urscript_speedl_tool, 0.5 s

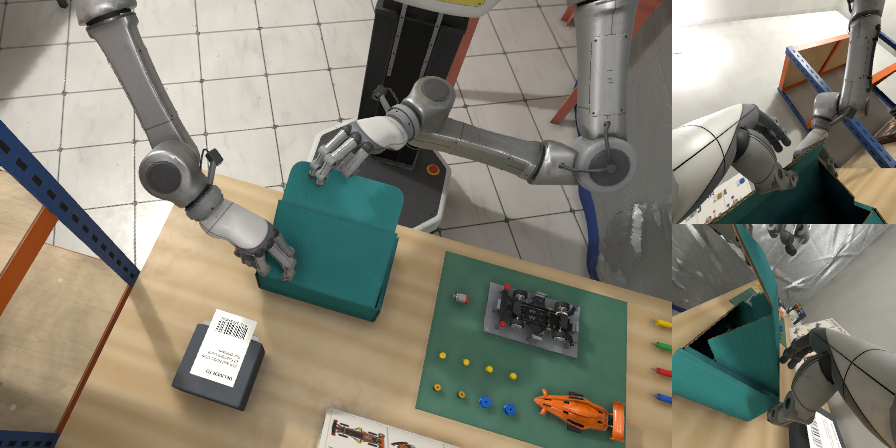R -71 798 294, 19 94 -28, 87 -30 -40, 69, tips 12 8 134, 26 93 136, 7 94 135, -11 43 72. L 28 687 409, -61 56 -55, 42 83 37, 38, tips 14 -23 135, 26 -78 135, 7 -77 135, -11 -43 71. Base. Camera 1747, 6 90 42, 100 -7 0

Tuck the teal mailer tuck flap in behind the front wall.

speedl(in_tool([0.001, 0.000, 0.000, 0.00, 0.00, 0.00]), a=5) # right
rq_move(87) # right
set_thumb([0.000, 0.000, 0.000]) # right
set_index([0.000, 0.000, 0.000]) # right
set_middle([0.000, 0.000, 0.000]) # right
set_ring([0.000, 0.000, 0.000]) # right
speedl(in_tool([0.048, 0.038, -0.081, -0.31, -0.01, -0.03]), a=5) # left
rq_move(185) # left
set_thumb([0.001, -0.001, -0.002]) # left
set_index([0.000, 0.021, 0.000]) # left
set_middle([0.000, 0.021, -0.001]) # left
set_ring([0.000, 0.000, 0.000]) # left
set_base([0.000, 0.000, 0.000])
